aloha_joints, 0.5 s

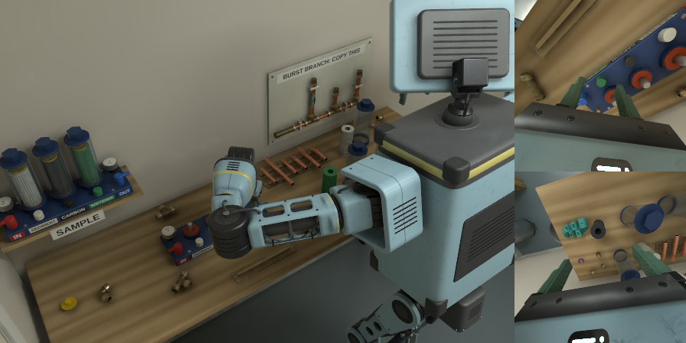R joints 108 65 -87 112 -82 98 -131, 402 -331 270, 0 1 -100, 0 100 1, 110. L joints 81 70 -82 111 80 -84 -10, 396 383 113, 0 1 -100, 78 63 1, 56. Torso joints 510. Base. Camera -504 876 1190, 64 -39 -67, -54 -84 -2
[1.411, 1.228, -1.432, 1.933, 1.399, -1.461, -0.180, 0.50, 1.889, 1.127, -1.526, 1.959, -1.431, 1.712, -2.295, 1.00, 0.510, 0.000, 0.000, 0.000]

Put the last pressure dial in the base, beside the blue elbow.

[1.388, 1.058, -1.463, 2.200, 1.313, -1.519, 0.609, 0.50, 1.892, 1.129, -1.524, 1.961, -1.430, 1.714, -2.294, 1.00, 0.509, 0.000, 0.000, 0.000]
